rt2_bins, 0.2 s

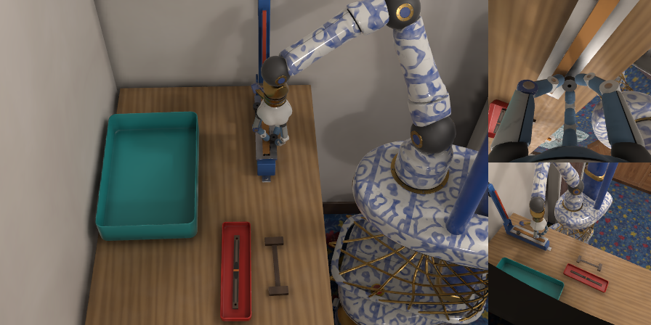R 466 73 90, 0 0 -100, -92 -39 -1, 21, tips 0 -18 147, 16 9 147, -16 10 147. Camera 159 1132 1448, 21 -56 -80, -94 -33 -2

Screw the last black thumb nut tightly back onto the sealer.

0 128 128 128 128 128 61 248 128 134 125 119 124 124 136 123 124
